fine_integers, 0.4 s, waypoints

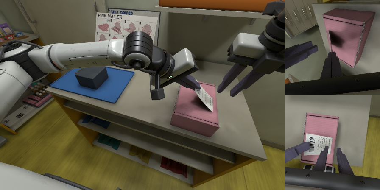R 487 -166 966, 22 3 -98, -10 -99 -5, 28. L 498 -72 951, 44 -67 -60, 6 69 -72, 0. Base. Head 16 45. Camera 148 22 1218, 68 20 -71, 28 -96 0
48705,-16556,96631,-30801,1570,-3358,2800,49821,-7237,95137,-1778,24653,-10748,26,0,0,0,2807,7865

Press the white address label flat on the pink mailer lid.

50842,-13162,95186,-31216,1404,-3552,2800,49951,-5571,92293,-1775,24650,-10755,0,-3,2,0,2782,7859
